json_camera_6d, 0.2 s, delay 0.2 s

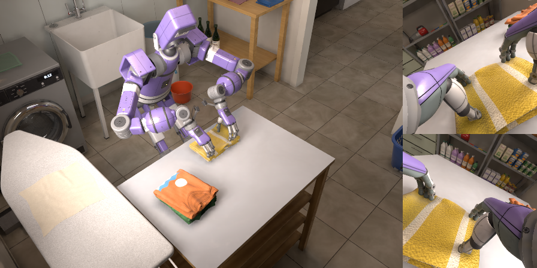R 23 70 1794, 16 66 73, 66 48 -58, 73, tips 15 4 125, 21 91 125, 4 92 125, -12 92 122. L 120 0 1866, -7 81 58, -67 -47 57, 73, tips 15 -4 125, 21 -91 126, 4 -92 125, -12 -92 122. Base. Camera 2102, -3 -74 -67
{"right": {"position": [0.023, 0.070, 1.794], "rotation": [0.733, -0.575, 0.363, 0.662, 0.480, -0.576], "gripper": 0.073, "thumb": [0.015, 0.004, 0.125], "index": [0.021, 0.091, 0.125], "middle": [0.004, 0.092, 0.125], "ring": [-0.012, 0.092, 0.122]}, "left": {"position": [0.120, 0.000, 1.866], "rotation": [-0.740, 0.345, -0.577, -0.668, -0.472, 0.575], "gripper": 0.073, "thumb": [0.015, -0.004, 0.125], "index": [0.021, -0.091, 0.126], "middle": [0.004, -0.092, 0.125], "ring": [-0.012, -0.092, 0.122]}, "base": [0.000, 0.000, 0.000]}

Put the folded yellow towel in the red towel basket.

{"right": {"position": [0.018, 0.070, 1.800], "rotation": [0.737, -0.572, 0.360, 0.659, 0.490, -0.571], "gripper": 0.054, "thumb": [0.015, 0.017, 0.125], "index": [0.021, 0.080, 0.126], "middle": [0.004, 0.087, 0.125], "ring": [-0.012, 0.085, 0.122]}, "left": {"position": [0.115, -0.001, 1.872], "rotation": [-0.745, 0.342, -0.573, -0.663, -0.483, 0.573], "gripper": 0.073, "thumb": [0.014, -0.001, 0.124], "index": [0.021, -0.091, 0.126], "middle": [0.004, -0.090, 0.125], "ring": [-0.013, -0.091, 0.121]}, "base": [0.000, 0.000, 0.000]}
